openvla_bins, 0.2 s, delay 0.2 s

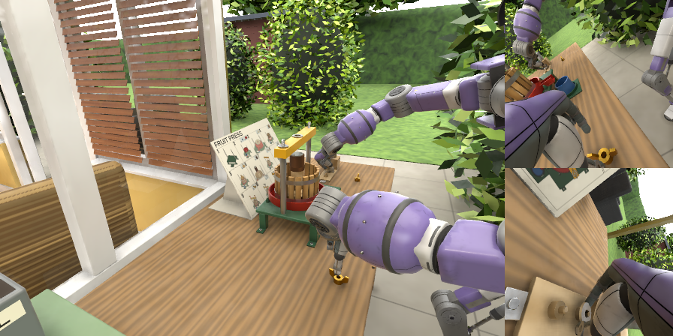R 354 4 1322, 53 63 57, -52 -29 80, 14, tips 15 26 125, 15 66 126, 6 44 74, -10 40 66. L 211 225 681, 5 93 37, -44 35 -83, 28, tips 15 -17 124, 15 -76 125, 6 -43 75, -10 -41 66. Base. Camera 529, -4 -93 -37

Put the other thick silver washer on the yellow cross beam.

128 126 127 128 128 128 0 128 128 128 128 128 128 128 128 127 128 128 127 128 128 128 128 128 128 74 128 128 128 128 128 128 128 128 128 128 128 128 128 128 128
